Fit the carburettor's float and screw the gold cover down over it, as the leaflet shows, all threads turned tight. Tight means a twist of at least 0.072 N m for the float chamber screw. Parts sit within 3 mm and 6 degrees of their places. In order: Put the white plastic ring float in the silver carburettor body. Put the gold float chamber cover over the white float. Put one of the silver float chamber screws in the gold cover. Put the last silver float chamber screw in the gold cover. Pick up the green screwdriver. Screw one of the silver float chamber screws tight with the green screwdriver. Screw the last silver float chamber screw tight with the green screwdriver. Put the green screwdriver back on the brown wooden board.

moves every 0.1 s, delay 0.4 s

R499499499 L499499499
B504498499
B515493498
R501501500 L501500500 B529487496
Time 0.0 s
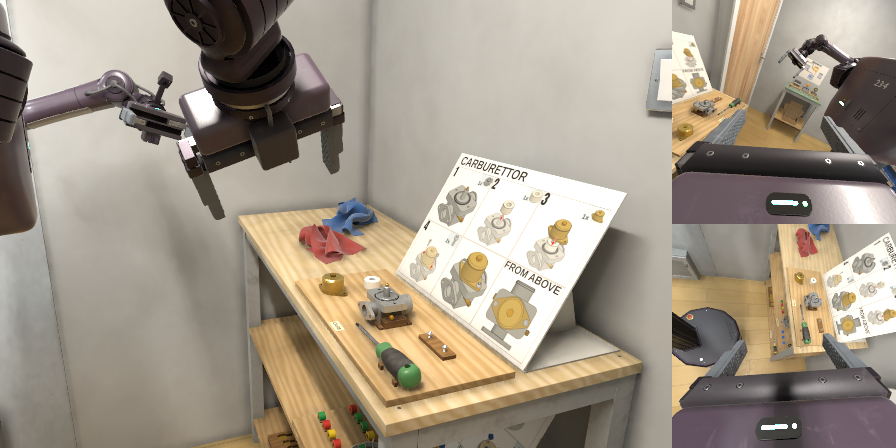C516 R485531373504573568590468529110e408484296 L420529494547507412418467453110e315531521

B539482495
B542480495
B537482496
L497499498 B527487496
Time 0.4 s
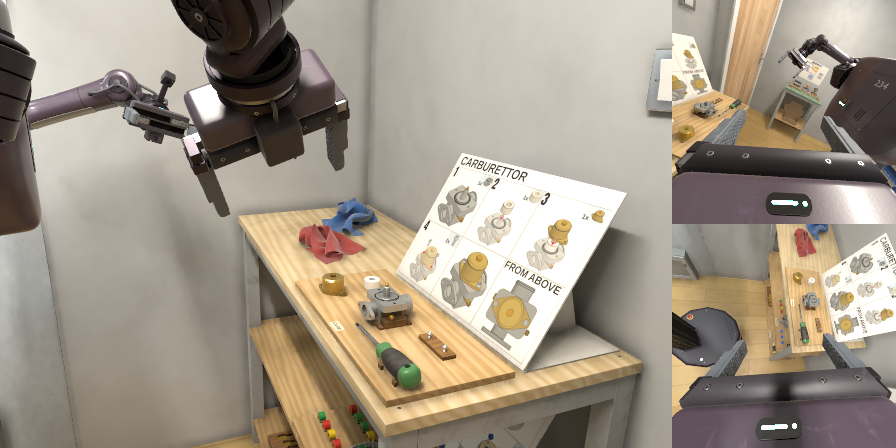C516 R488530373505573568590467529110e411483297 L423528494547507412418468453110e319531522

B513494498
hold
hold
hold
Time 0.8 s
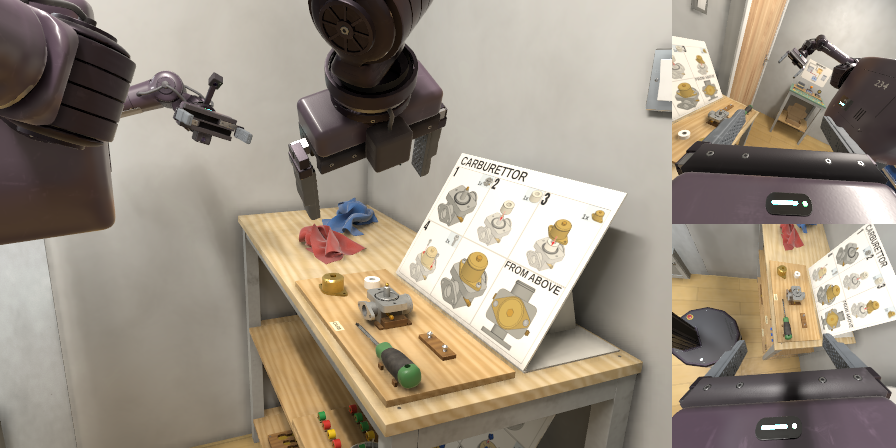C516 R510532376504573568591469528110e428483300 L447529498546507411417467455110e339531526

hold
hold
hold
hold
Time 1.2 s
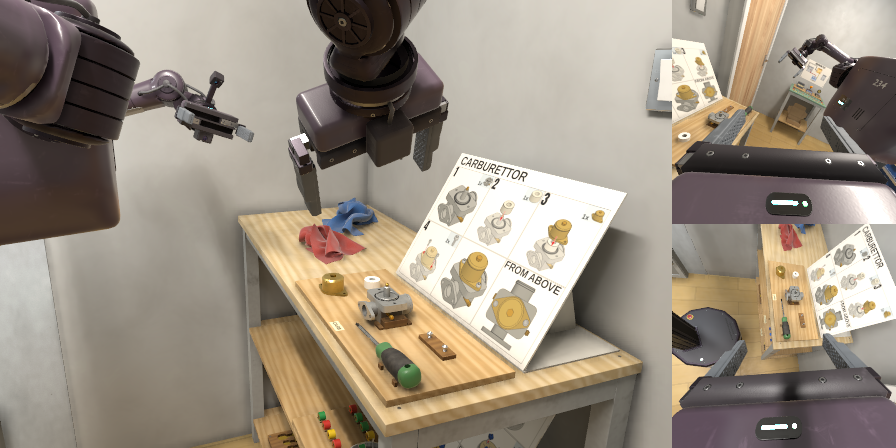C516 R508530375506573568591468527110e429484301 L446528497545507411417468455110e342531527

hold
hold
R500502506500501500500
R502506514500503501494
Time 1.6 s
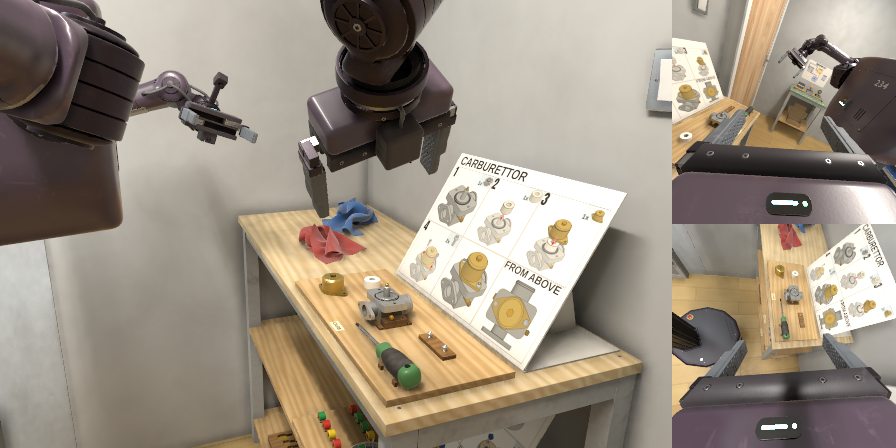C516 R510531375505573568591468528110e431483300 L448529498545507411417467455110e343531527

R502511524499505502500
R502515535499507503488
R503518544499509503500
R503521551499511504481
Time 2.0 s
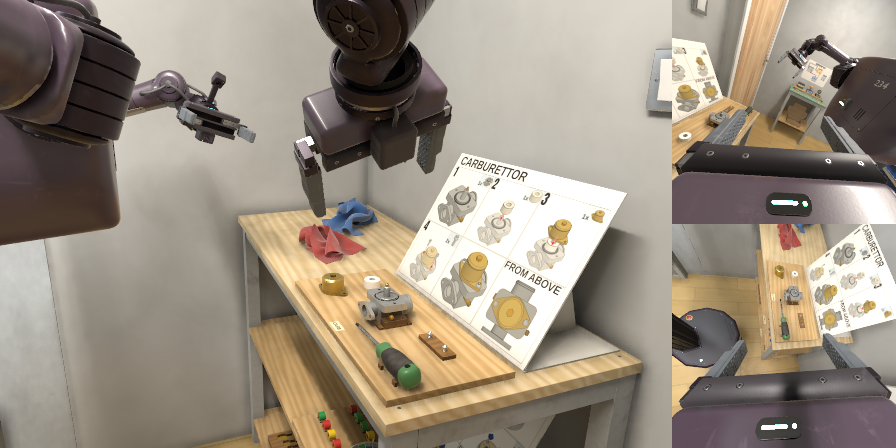C516 R510531377506573568591468526110e431484300 L447529497545507411417467455110e343531527

R504523554499512504500
R504523554500512504494
R503523554500511504500
R503523554499511504494
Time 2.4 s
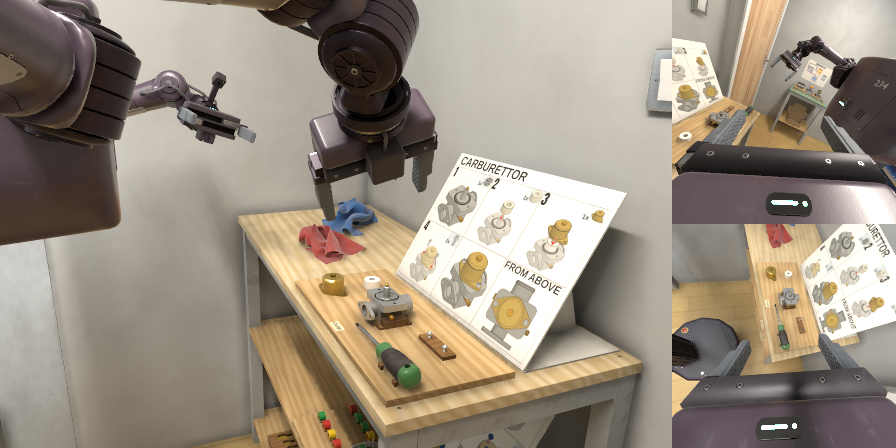C516 R511539394510575566595474516092e442488299 L447529497546507411417467455110e343531527

R504524554499512504500
R504524554499512503493
R504523554499512503500e555543562
R503523554499511504494
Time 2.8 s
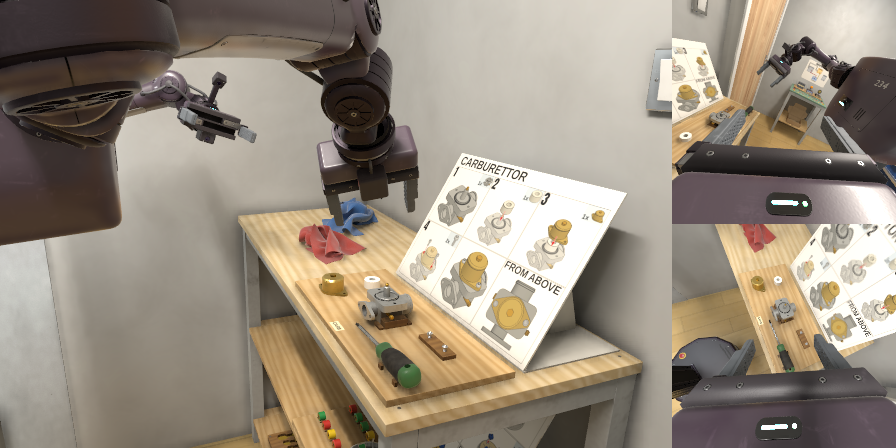C516 R514550418515576563598481500079e469495304 L447529497546507411417467455110e343531527

R503523554498511504500
R503524554498512504494
R503524554499512504500
R503524552499511504493
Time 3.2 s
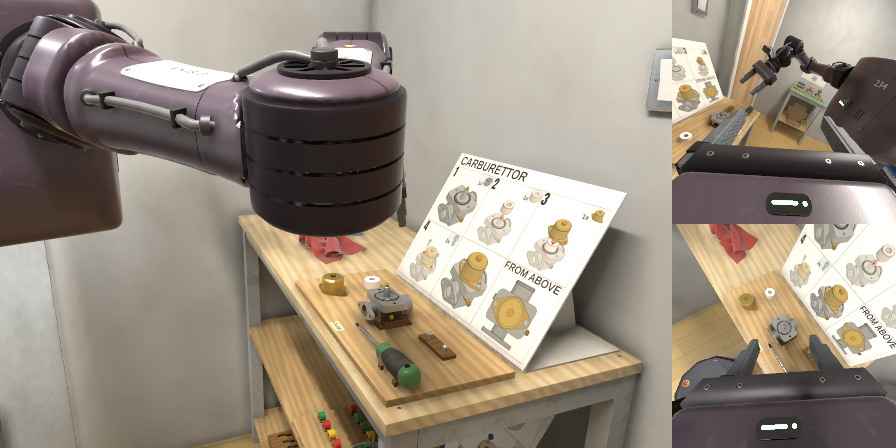C516 R516560443521578558598487482066e497514325 L447529498546507411417467455110e343532527

R504524552499511504500
R504524550499511503496
R503525544499511503500
R503526535499510503500
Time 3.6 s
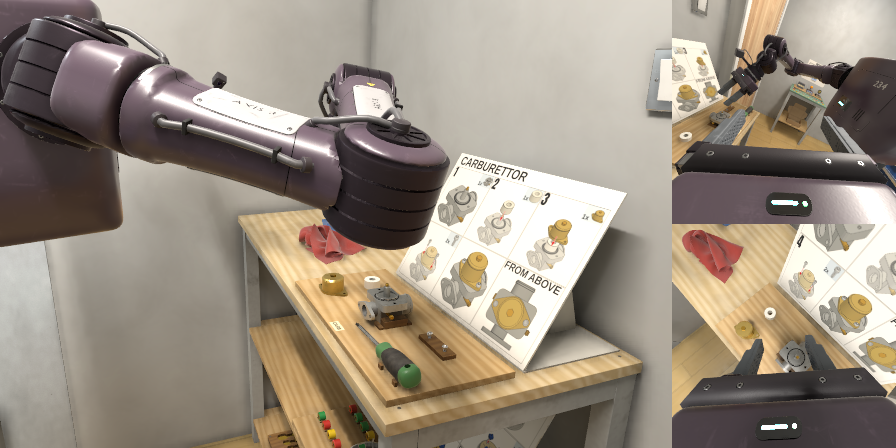C516 R518570464525581553594492468060e509525354 L447529498545507411417467455110e342532527

R502527521499508503500
R501526508500506502500
R501519501500504501500
R500511499500503501500
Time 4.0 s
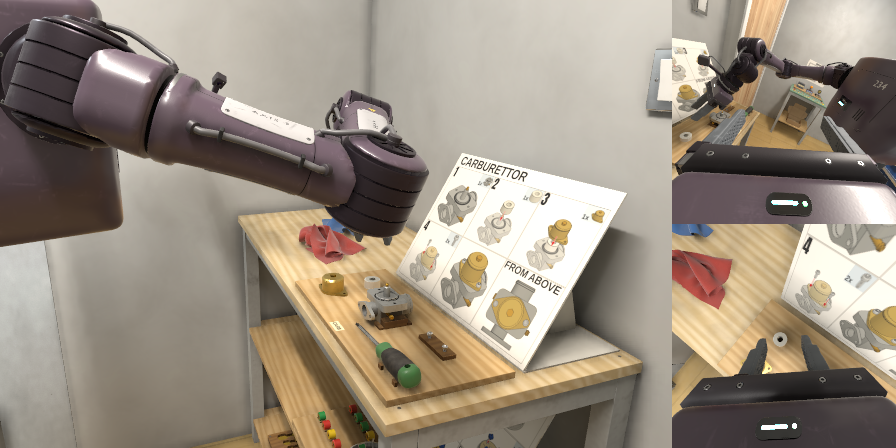C516 R520582488528584547587498451049e509531379 L447529498545507411417467455110e342532527

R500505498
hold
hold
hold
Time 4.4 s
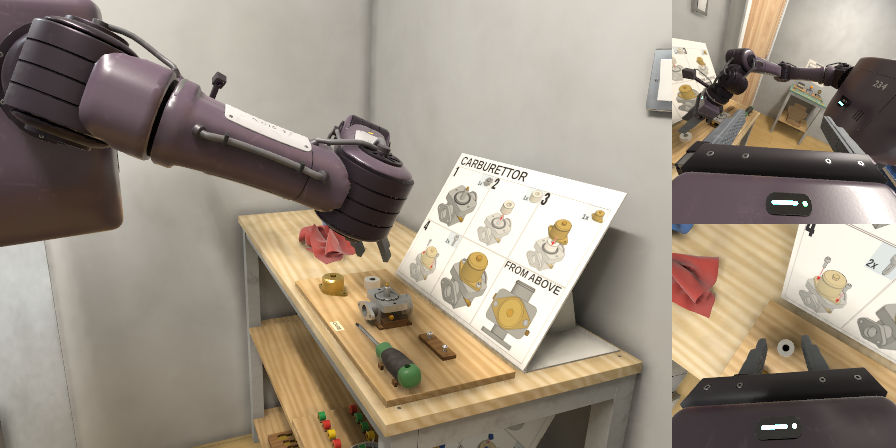C516 R520592493530585543583500444049e507534387 L447529498545507411417467455110e342532527

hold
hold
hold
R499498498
